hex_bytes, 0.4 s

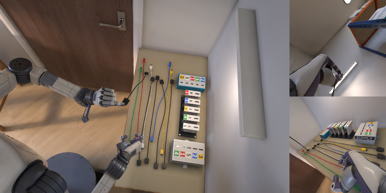R -28 1118 274, -25 59 77, 97 19 17, 23, tips 16 21 107, 17 73 108, 6 43 74, -10 40 66, -22 40 59. L -62 849 340, 99 -6 -15, 10 96 27, 0, tips 17 -39 124, 16 -54 126, 7 -45 63, -10 -43 57, -22 -42 51. Base. Camera 2000, 4 91 40, 100 -4 0

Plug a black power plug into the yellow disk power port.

800800800800800800C2F8008008008008008008008008008008008008008008008894118389917FB4B1FFF7EB800800800800800800800800800800800800800800800800800
